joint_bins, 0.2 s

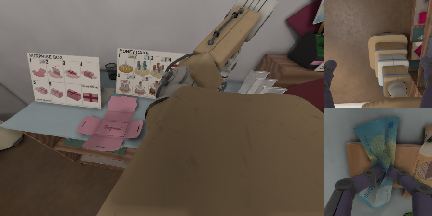R joints 50 135 -134 83 -15 35 55, -196 -672 865, 0 0 -100, 100 -5 0, 1, tips 0 0 144, 0 18 145. L joints 150 -2 -132 82 -56 64 -100, 393 114 1137, 0 0 -100, 0 -100 0, 126, tips 0 75 146, 0 -74 147. Torso joints 476. Base. Head -80 46. Camera 34 -82 1346, 12 -68 -73, -98 -18 0

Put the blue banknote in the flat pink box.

126 129 129 128 128 129 128 0 128 131 127 128 126 127 127 129 130 128 124 127 136 235 128 118 128 128 138 128 128 128 128 128 128 128
